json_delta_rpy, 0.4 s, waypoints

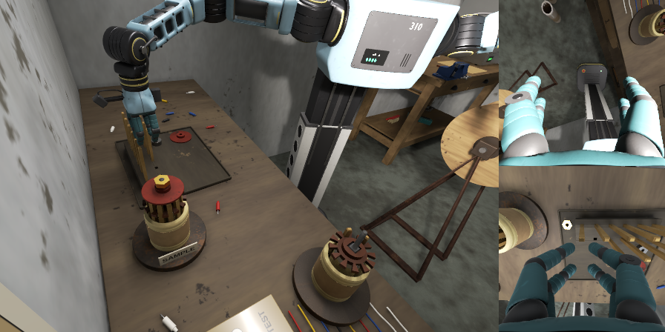R 254 -663 1012, 0 1 -100, -88 -48 0, 18, tips 19 -17 131, 19 17 131, -19 17 131, -19 -17 131. L 421 149 1259, 1 0 -100, 0 -100 0, 112, tips 19 66 131, 19 -66 131, -19 -66 131, -19 66 131. Base. Camera 819 -469 1390, -76 13 -63, 7 99 11

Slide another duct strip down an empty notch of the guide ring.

{"right": {"position": {"x": 1.8, "y": -1.9, "z": -33.2}, "rotation": {"roll": -0.9, "pitch": -0.2, "yaw": -0.5}, "thumb": {"thumb_x": 0.0, "thumb_y": -0.4, "thumb_z": 0.0}, "middle": {"middle_x": 0.0, "middle_y": -0.1, "middle_z": 0.4}, "ring": {"ring_x": 0.0, "ring_y": -0.3, "ring_z": 0.1}}, "left": {"position": {"x": 0.3, "y": 0.7, "z": -0.1}}}
